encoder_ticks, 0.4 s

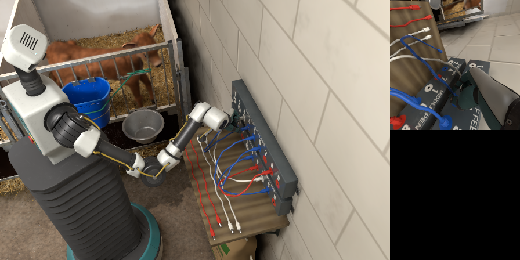R joints 32 32 93 44 -80 -78, 598 -411 208, 55 -40 -73, 42 89 -18, 0, tips 15 36 124, 16 57 124, 6 44 73, -10 40 66, -21 39 59. Torso joints 427. Base. Camera -161 -1123 1350, 40 54 -74, 76 -64 -5
2416,2414,3111,2550,1138,1159,0,15,36,124,16,57,124,6,44,73,-10,40,66,-21,39,59,427,0,0,2048

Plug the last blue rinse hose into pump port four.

2430,2409,3087,2548,1140,1145,0,17,49,119,19,44,120,6,44,71,-10,40,62,-21,39,56,427,0,0,2048
